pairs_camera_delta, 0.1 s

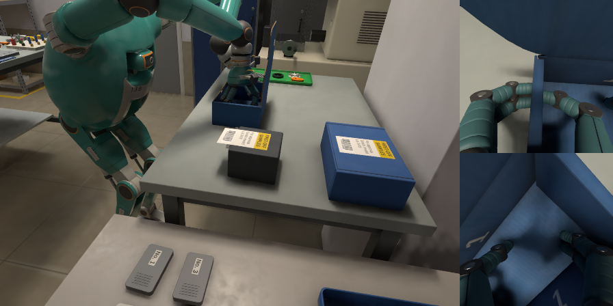R 38 -133 912, 3 91 42, -84 25 -48, 75, tips 0 -46 144, 12 45 147, -12 48 145. L 110 -202 1028, 61 72 34, -19 54 -82, 4, tips 0 11 129, 12 -10 130, -12 -10 130. Base. Camera 1246, 3 -84 -54

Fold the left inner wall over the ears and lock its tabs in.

R: position x=-2 y=+14 z=+8 rotation rx=+0.0 ry=-0.2 rz=+0.3 grip=+1 thumb thumb_x=+0 thumb_y=-1 thumb_z=+1 index index_x=+0 index_y=+0 index_z=+0 middle middle_x=+0 middle_y=-3 middle_z=+1 | L: position x=+0 y=+10 z=+6 rotation rx=+0.5 ry=+0.4 rz=-1.1 grip=-4 thumb thumb_x=+0 thumb_y=-8 thumb_z=-5 index index_x=+0 index_y=+7 index_z=-3 middle middle_x=+0 middle_y=+7 middle_z=-3 | base forward=+0 left=+0 turn_left=+0.0
